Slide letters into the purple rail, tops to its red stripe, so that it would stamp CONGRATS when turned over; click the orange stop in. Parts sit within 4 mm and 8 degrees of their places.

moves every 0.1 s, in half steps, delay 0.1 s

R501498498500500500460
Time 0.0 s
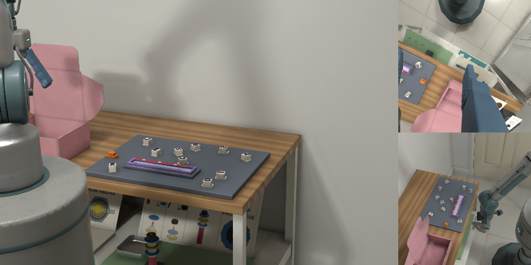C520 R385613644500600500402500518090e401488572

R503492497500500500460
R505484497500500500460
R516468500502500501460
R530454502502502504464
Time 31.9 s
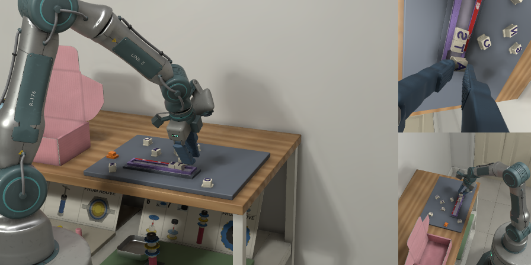C520 R498667664516591537537460584018e423552600

hold
hold
R496498499500500500500
hold
hold
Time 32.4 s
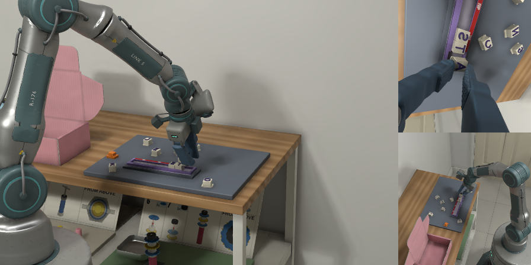C520 R498668664516592537536460584018e423553600

R497502497497500500500
R497508497496500502500
R497512500
R498512499
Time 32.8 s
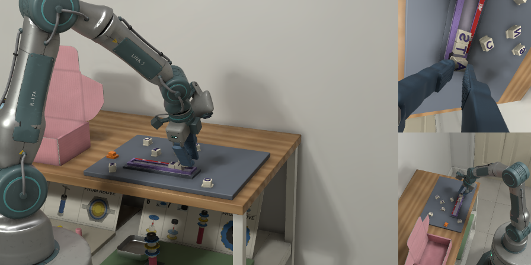C520 R498669664515593535537462585018e424553601

R497508497
R498504499
R499502502
hold
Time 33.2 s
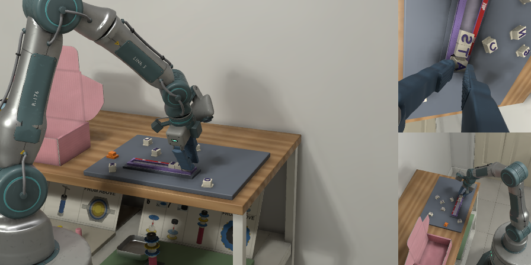C520 R498671664515593535537462585018e425553601

R497500500504500498500
R498500499510500495500
R498502496511500494500
R498502496510500495500
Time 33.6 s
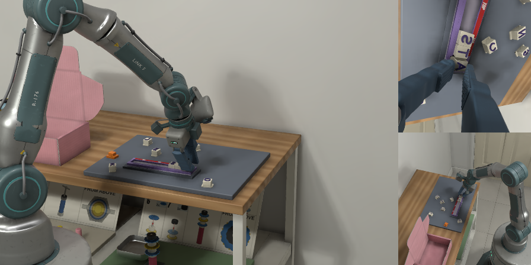C520 R498672665517591539536458583018e425553601

R497502497
R497500497
hold
hold
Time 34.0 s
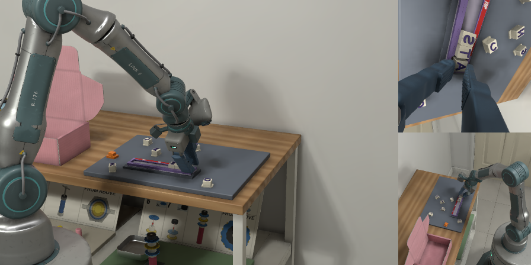C520 R498673665518589542535454582018e425553600

R496500499501500498500
R492500501
R483500504
R478500507
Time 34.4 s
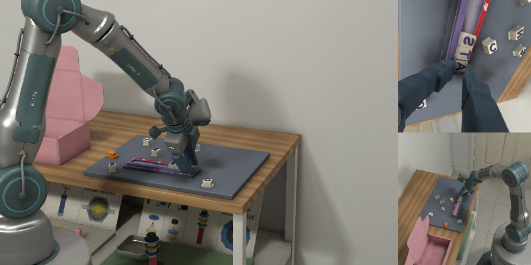C520 R497673665519589542535454581018e424553600

R474500509
R475500507
R482500505
R490500502499500502506
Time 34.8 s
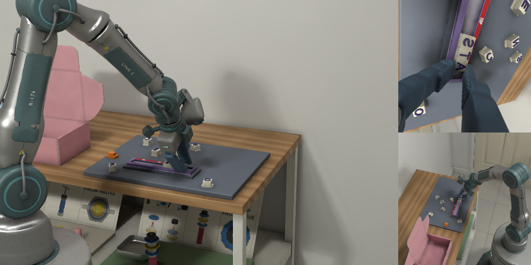C520 R492673667519589542535454581018e422552600

hold
hold
hold
hold
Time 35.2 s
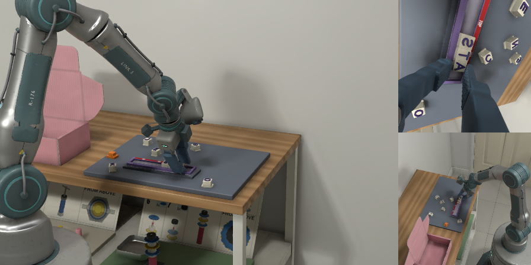C520 R492673667518589542535454582023e422552600

R497498500
R497494500
hold
R498496499501500498500
hold
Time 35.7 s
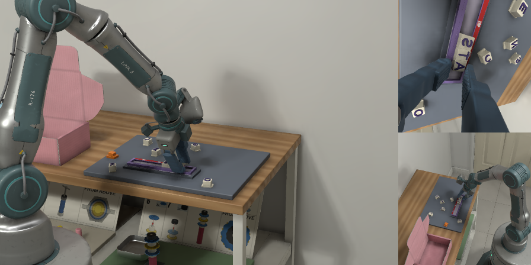C520 R492672667518589542535455582024e421552600

hold
R498490499
R497480497
R493468499500498500500
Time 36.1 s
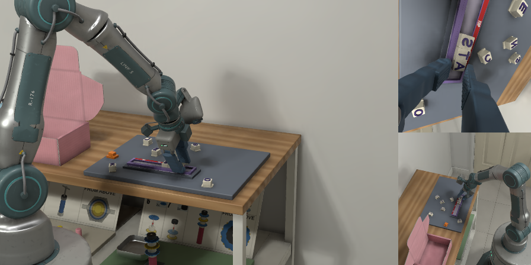C520 R492671667519589542535454582024e420552599

R483460501500496500503
R449468506497486500500
R414482510494476500500
R386494515493468502500
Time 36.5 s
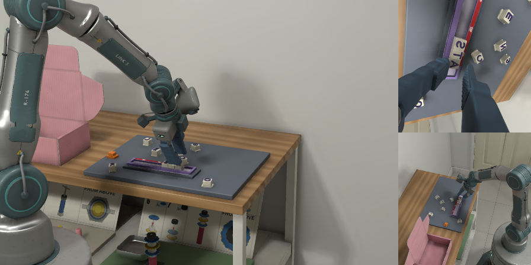C520 R487665668517589542531455584027e415550596

R372498516493462502500
R365502517496460502500
R368506517496460502500
R389512514497466503500
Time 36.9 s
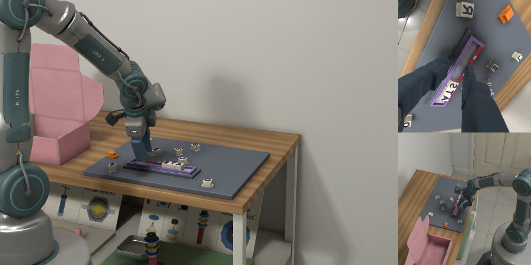C520 R458666672505591540506460591027e404548590

R416518511500474503500
R451516505500486503500
R479508500500494503500
R496502499
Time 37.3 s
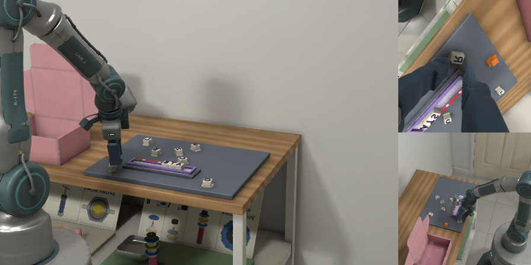C520 R444669674499592539492461592027e402548590

hold
hold
hold
R499504502
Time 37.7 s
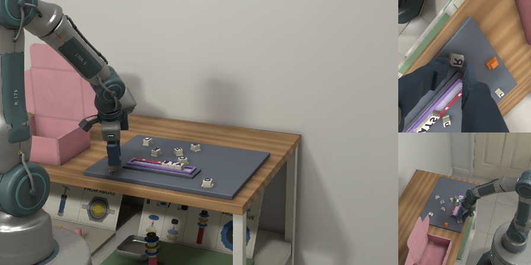C520 R443669674497592539492461591027e403548590

R499510504
R499514504
R500518506
R500518503
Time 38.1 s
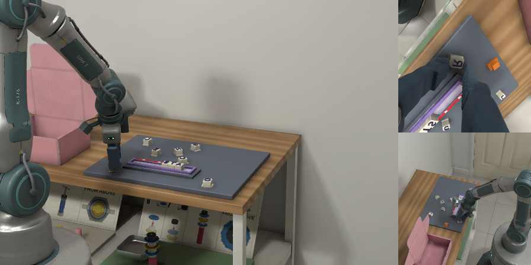C520 R443672675497592539492461591027e404549592

R499516502
R498510496
R500506494
hold
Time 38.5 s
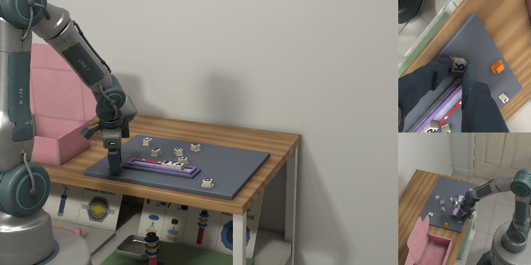C520 R443676675497592540492460591027e406549596

hold
R497498497
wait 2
R498498499500500500489
hold
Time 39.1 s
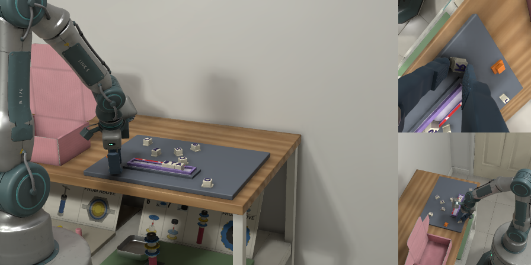C520 R443676675497592539492460591027e406549596

hold
hold
R498496499
R498488499
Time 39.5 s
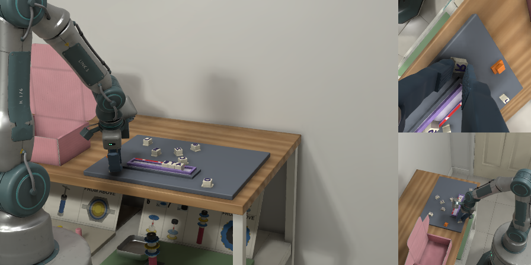C520 R443676675497592539492460591020e406549595

R500476497
R501460498
R507448498500502500500
R529458494497508500500
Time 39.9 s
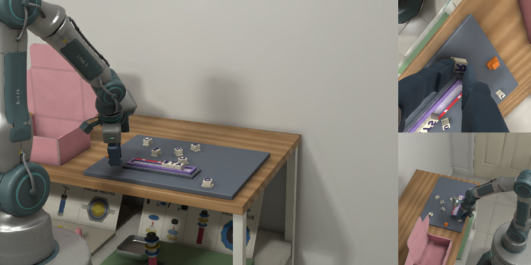C520 R444670675497592539492460591020e404549592

R556478488497514500500
R590494483497524500500
R615498478497530500500
R626498475496534499500
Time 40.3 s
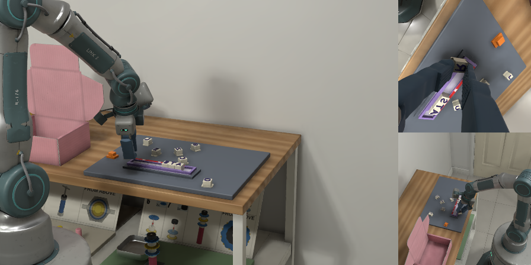C520 R461666672502593538507462592020e407549593

R627498473496534499500
R626500475497534497500
R619504477497534497500
R595508480498528496500
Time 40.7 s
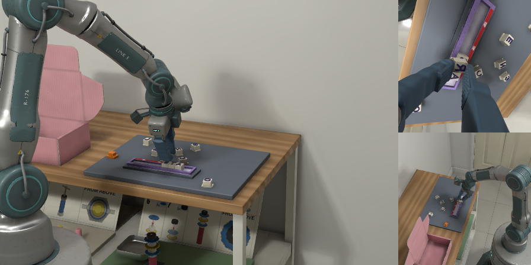C520 R488666666510594534530465589020e419551599

R567510484498520496500
R535508491
R513504498500504497500
hold
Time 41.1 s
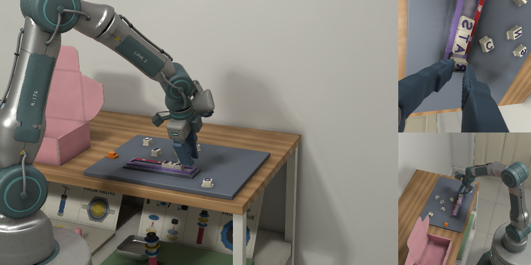C520 R498668665515594532537465586020e424553601

hold
hold
R497504497499500502500
R495510496496500502500
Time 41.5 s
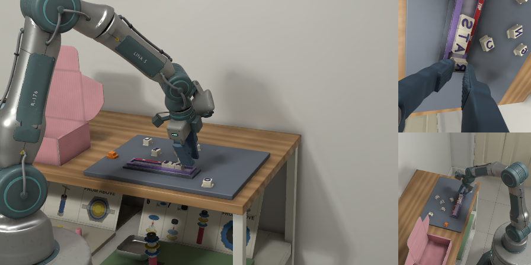C520 R498668665515594532537465586020e424553601

R496512499
R496512499
R497510497
R498506499
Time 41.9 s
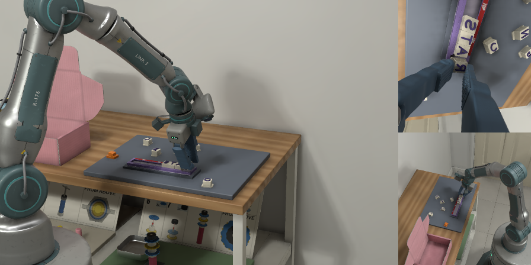C520 R498672664514594530538467586020e426554603

R499502502500500500500
R500500503
R499498502504500498500
R498500499508500497500
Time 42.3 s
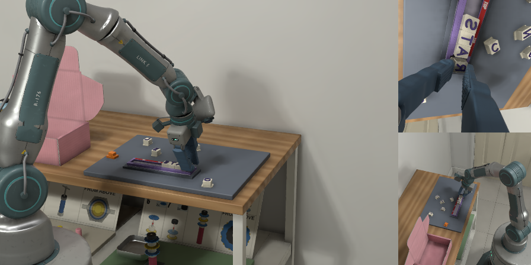C520 R498673665514594531538466586020e426554603

R495500496511500496500
R498502496510500495500
R498502496507500495500
hold
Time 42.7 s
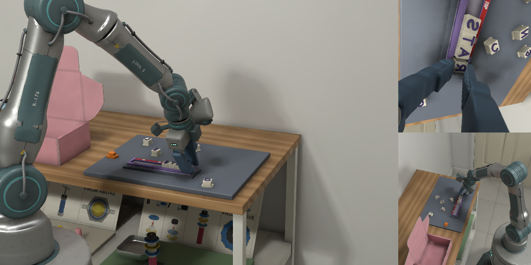C520 R498674665517591537536459584020e426554602

R497500497
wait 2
R496498499
R492498501
R483498504
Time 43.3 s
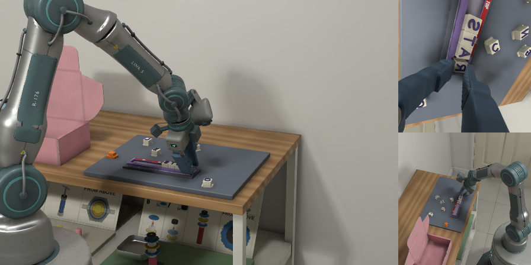C520 R498674665517591538536459584020e425553601

R475500507
R474498509
R476500509
R485500505
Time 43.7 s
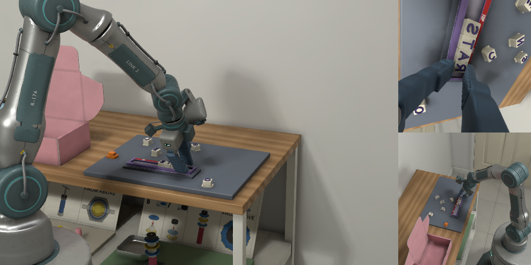C520 R493674666517591537536459584020e423553601

R490498502502500501510
R494498500500500500505
hold
R498500499
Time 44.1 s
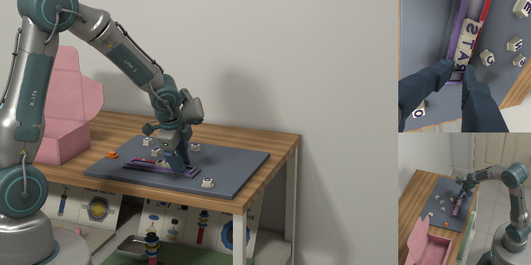C520 R492673667517591537536459584023e422553601

R498502496
R497500497
R497496497
hold
hold
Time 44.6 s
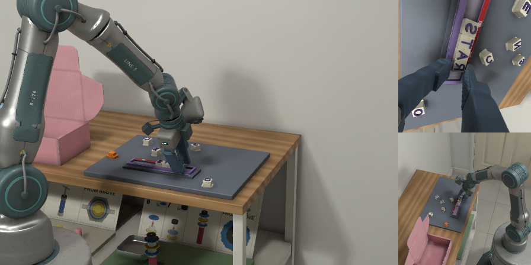C520 R492673667517591537536459584024e422553601

hold
R498490499
R498482499
R500468503500496500500
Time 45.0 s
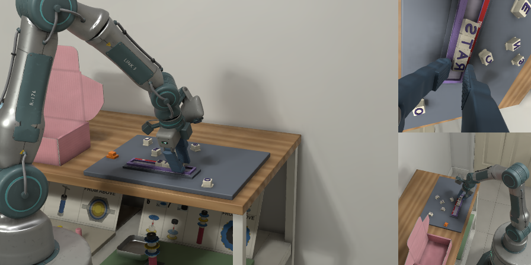C520 R492672667517591537536459584025e422552601

R501460514500490500503
R506468542497470500500
R512482574493450502500
R518494601495432503500
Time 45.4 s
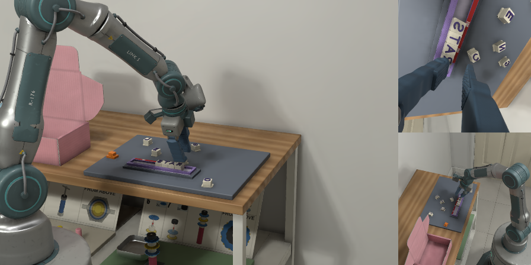C520 R493666673511592538523461589028e421552601

R519498612497422503500
R519500615506418502500
R517502614510420504500
R515508595511432502500
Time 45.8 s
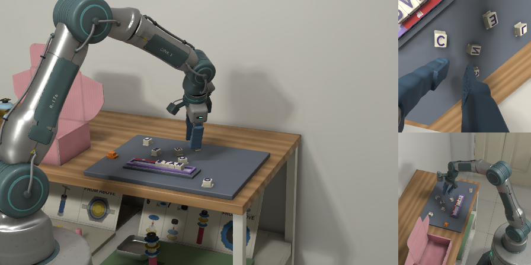C520 R498666700485592535466462586028e442566621

R510512573511450502500
R505508539509472502500
R501504514504488501500
hold
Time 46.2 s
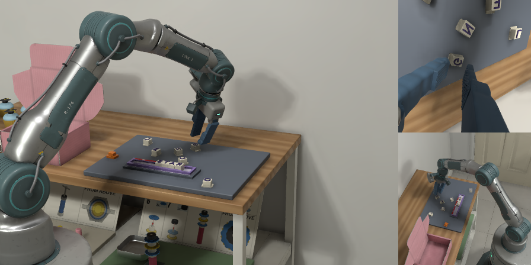C520 R500668710475591534446458573028e449575630

hold
hold
R497502500503502500500
R495508503
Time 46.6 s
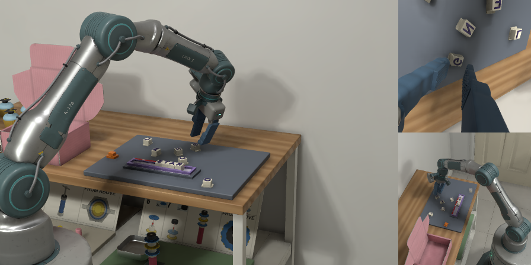C520 R500669710475590535446457573028e450575630

R496514505500504500500
R495518506498504499500
R496518502
R496514499500502500500
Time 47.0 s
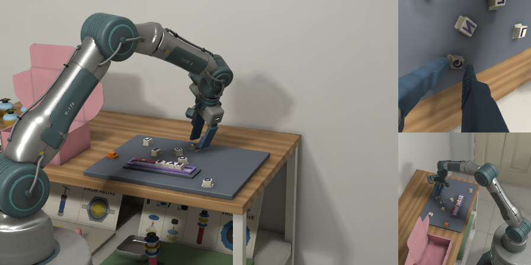C520 R499672712476590536448457574028e450576630

R501510496
R501504496
hold
R497498497
